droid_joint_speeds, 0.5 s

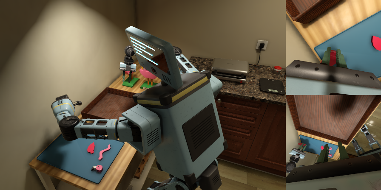R joints 130 22 -90 79 -61 86 93, 528 -43 302, -11 32 -94, -58 -79 -20, 30. L joints 109 46 -91 67 96 -79 93, 614 360 98, 4 -15 -99, -95 29 -8, 18. Torso joints 426. Base. Camera -476 672 1010, 63 -54 -56, -67 -74 -3

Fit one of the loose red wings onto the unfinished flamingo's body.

[-0.20, 0.03, 0.27, -0.06, 0.02, -0.14, -0.92, 0.73, 0.03, 0.31, 0.19, 0.69, 0.18, 0.05, -0.87, 1.00, 0.003, 0.000, 0.000, 0.000]
